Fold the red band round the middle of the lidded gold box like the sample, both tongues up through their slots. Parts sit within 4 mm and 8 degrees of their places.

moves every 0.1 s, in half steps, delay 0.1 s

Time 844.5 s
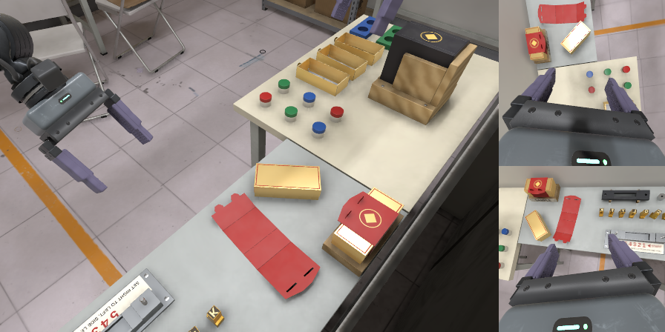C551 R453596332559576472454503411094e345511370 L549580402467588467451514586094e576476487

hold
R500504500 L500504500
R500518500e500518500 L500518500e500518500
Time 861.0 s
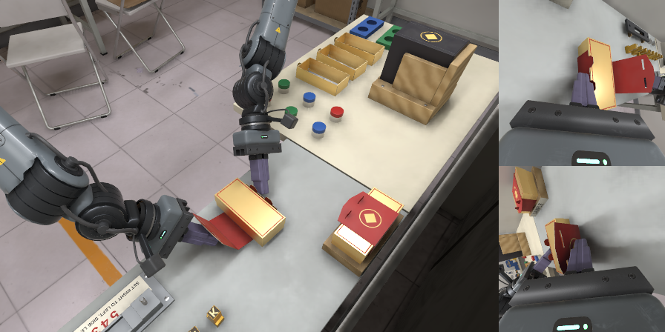C551 R482645327571569514445567450000e385548350 L504647353507565424420457457000e528556461

R525476523 L501510497505528476500
R530476527 L499508498505528476500
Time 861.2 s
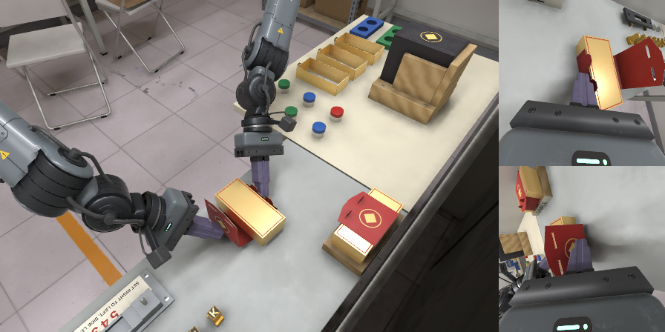C551 R485643330571569514445567450000e384547350 L505649353504565424413466465000e529555458

R537480532 L502506499505528476500
R538486533 L501508502506530478500
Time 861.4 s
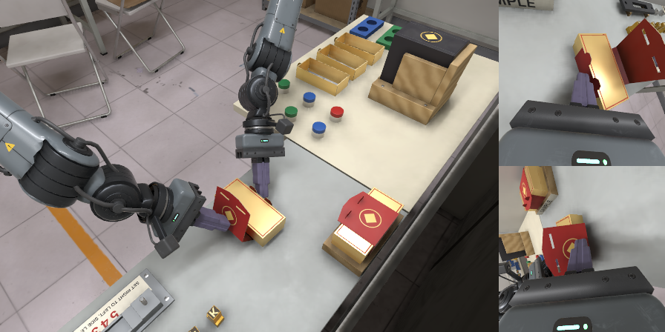C551 R488640333571569514445567450000e384547350 L505649353502566425407475475000e530553456

R536492534 L503506501506530478500
R534496531 L502504499505528476500
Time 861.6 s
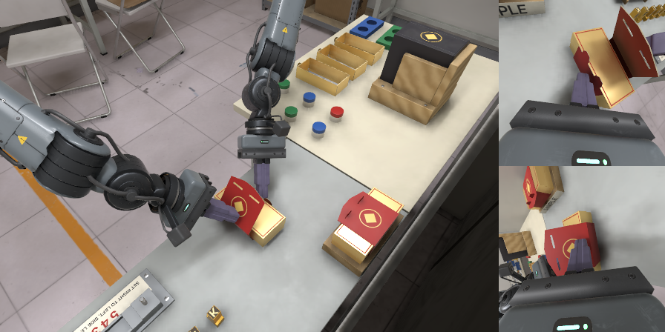C551 R493639337571569514445567450000e385549351 L505650353499568427402486488000e531550453

R526500524 L499504498505526476500
R516500516 L499504498506524478500
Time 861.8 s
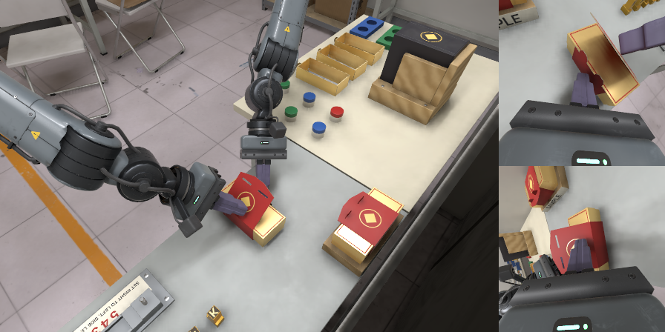C551 R496639340571569514445567450000e386550351 L505651353498569428400493495000e531550452

R511500510 L495502496505516488500
R507502508 L494500497
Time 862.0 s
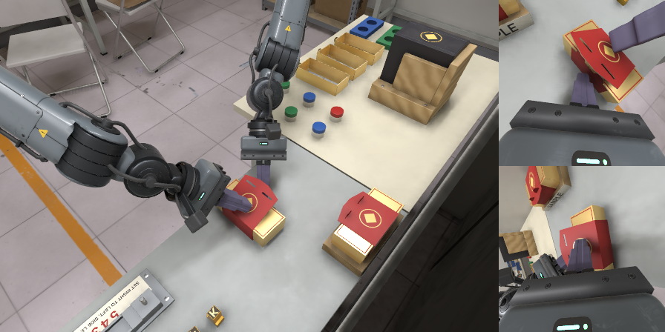C551 R497639341571569514445567450000e387550352 L505651353497571429400500504000e532548450

R507502508 L496500498
R507502508 L496500498
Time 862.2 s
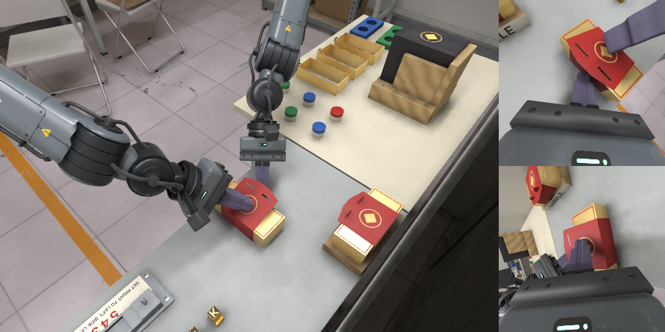C551 R498639342571569514445567450000e388551352 L505651352497571430400500505000e532547449

R506504506
R505504504
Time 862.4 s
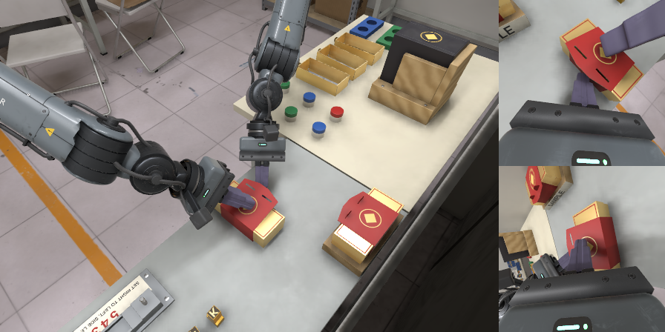C551 R499639343571569514445567450000e389551353 L504651352497571430400500505000e531547449

R505504504
R504504502
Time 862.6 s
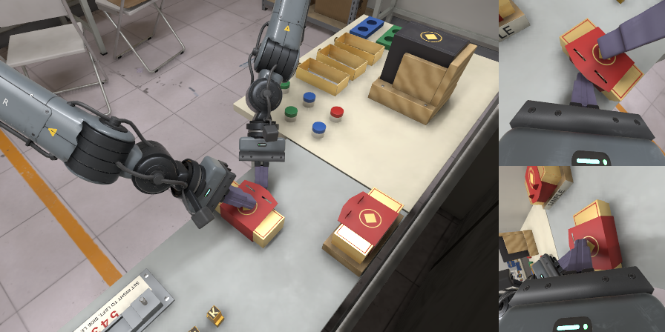C551 R500640343571569514445567450000e389552353 L504651352497571430400500505000e531547449

R503502501 L499500498
hold
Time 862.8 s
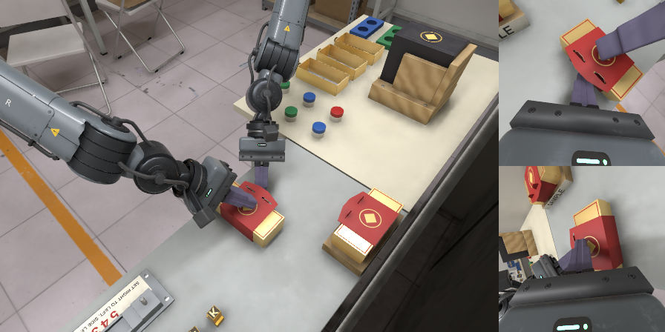C551 R500640343571569514445567450000e389552353 L504651352497571430400500505000e531547449

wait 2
R501500502 L502500503
R504502502 L506500506
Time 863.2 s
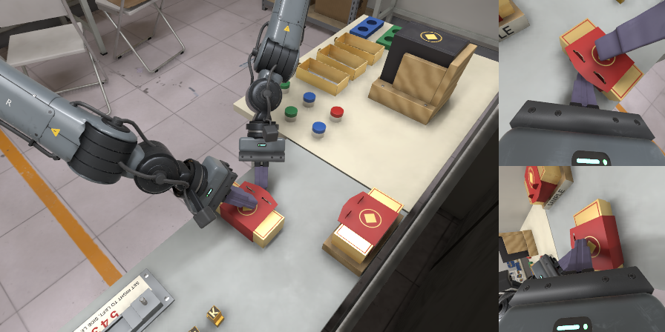C551 R500640343571569514445567450000e389552353 L504651352497571430400500505000e531547449

R505504504 L510500508
R505504504 L513500511
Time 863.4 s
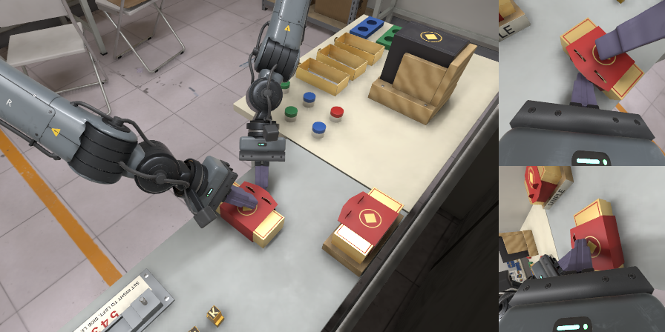C551 R500640344571569514445567450000e390552353 L505651353497571430400500505000e532547450

R502504503 L513500511
R501506502 L510500508
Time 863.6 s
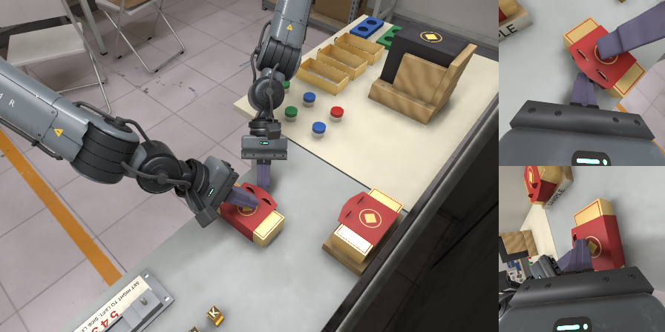C551 R501641344571569514445567450000e390552353 L506651354497571430400500505000e533547451

R501506502 L505500504
L502502503
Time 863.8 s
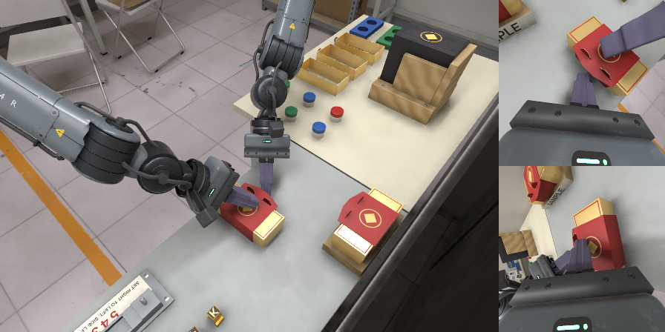C551 R501641344571569514445567450000e391553354 L507651355497571430400500505000e534547451

hold
L501500502
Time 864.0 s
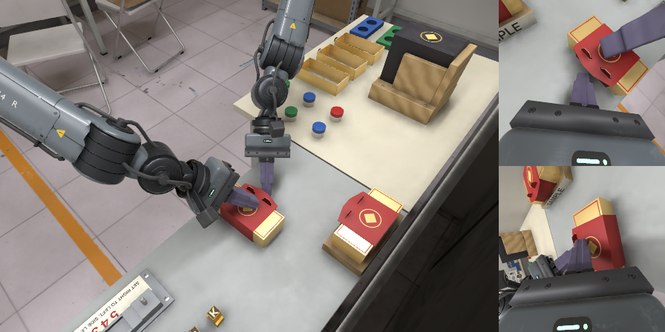C551 R501641344571569514445567450000e391553354 L507651355497571430400500505000e534547451

hold
hold
R496494500 L501492506
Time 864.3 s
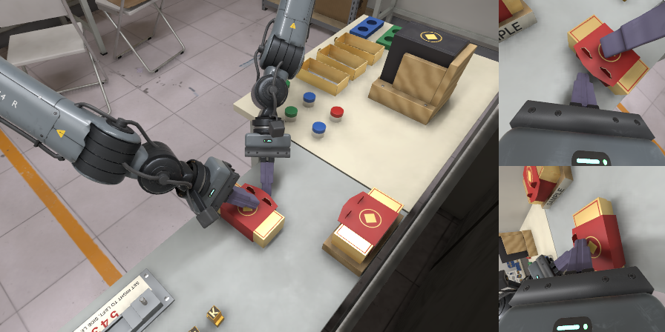C551 R501641344571569514445567450000e391553354 L507651355497571430400500505000e534547452

R490484499501500502540 L502480511500500500540
R482468497500500500540 L503466517500500500540
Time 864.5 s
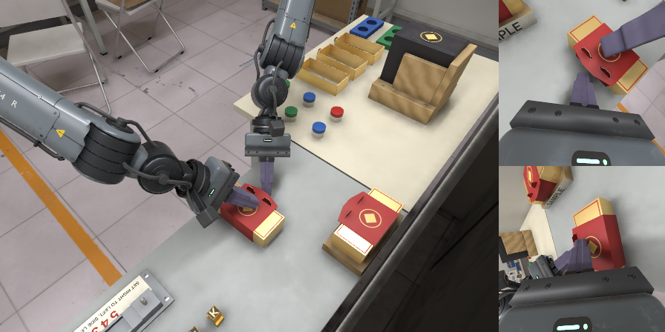C551 R501641344571569514445567450000e390553354 L507650355497571430400500505000e535547452

R475452494500500500540 L501452522500500500540
R468440493500500500540 L499440531500500500540
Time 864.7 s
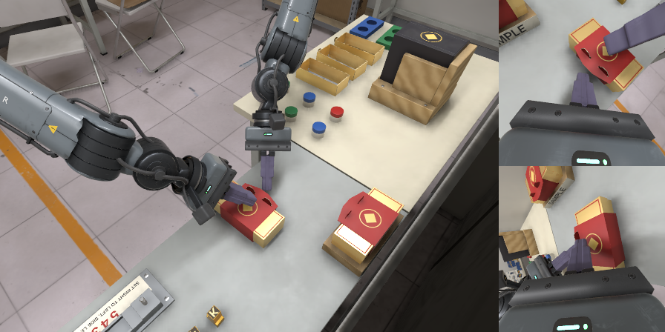C551 R499638344571569514445567450000e387551353 L508647357497571430400500505000e539545454

R465434492500500500540 L501434534498500501540
R468438493500500500540 L502440531498500501540e548462523
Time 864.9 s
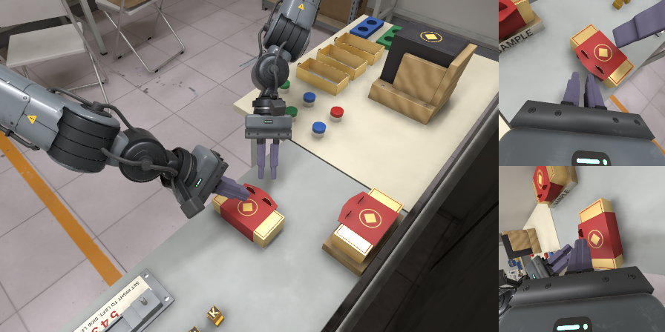C551 R495631343571569514445567450000e382547351 L508640361497571430400500505022e546541457

R474448495500500500540 L501448525500500500540
R481462495502498499540e474478495 L499462519500500500540
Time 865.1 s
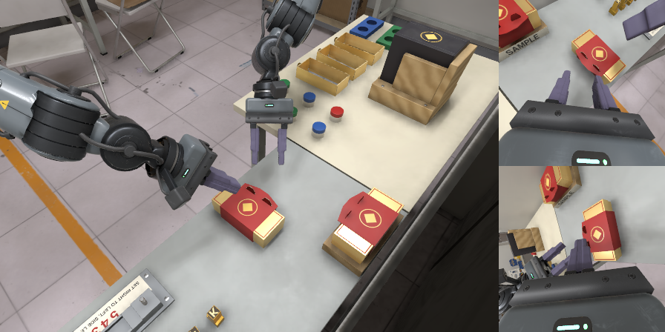C551 R492624342571569514445566450004e376543349 L508633364497571429400500504051e551537460

R487476498502498499540 L501476513500500500529
R494488501500500500540 L500490507
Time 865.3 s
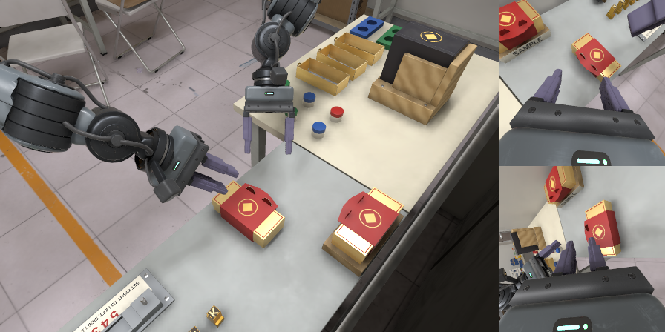C551 R489619342571569514445567450040e373539348 L508628367497571429400500504087e555534462

R499496498500500500540
R500500500500500500532
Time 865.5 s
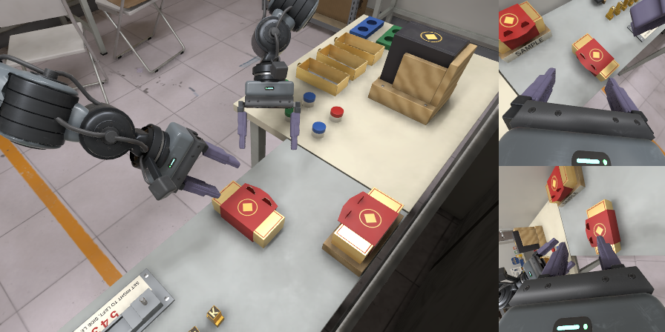C551 R489618342571569514445567450069e372539348 L508627367497571429400500504094e555533462

L500500500
hold
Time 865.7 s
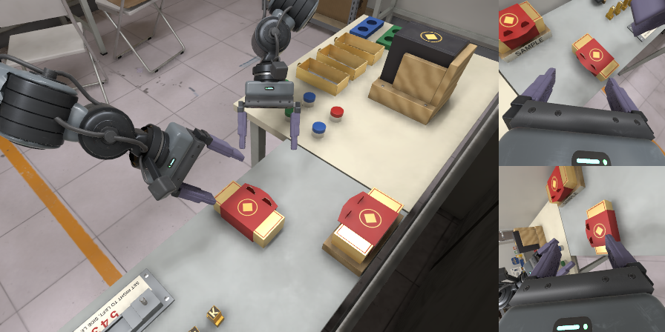C551 R489618342571569514445567450091e372539348 L508627367497571429400500504094e555533462

hold
hold
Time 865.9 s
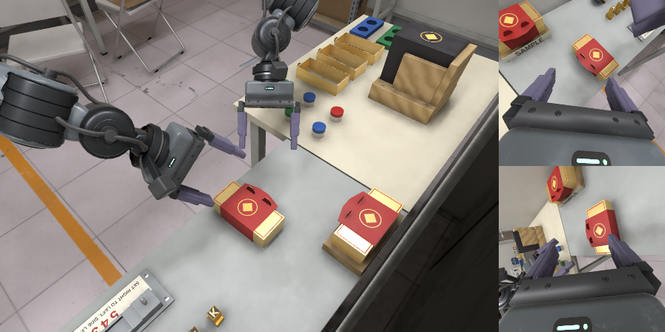C551 R489618342571569514445567450094e372539348 L508627367497571429400500504094e555533462

hold
hold
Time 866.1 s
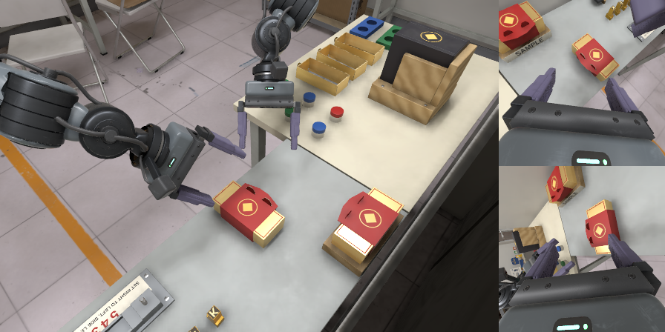C551 R489618342571569514445567450094e372539348 L508627367497571429400500504094e555533462

hold
hold
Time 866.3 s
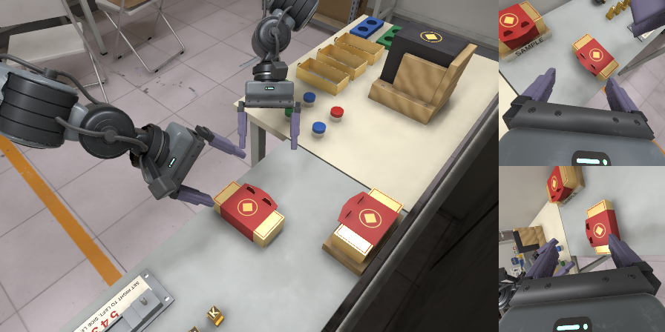C551 R489618342571569514445567450094e372539348 L508627367497571429400500504094e555533462

hold
hold
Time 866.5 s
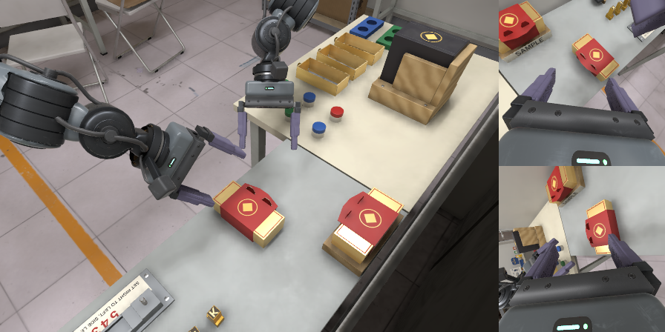C551 R489618342571569514445567450094e372539348 L508627367497571429400500504094e555533462

done
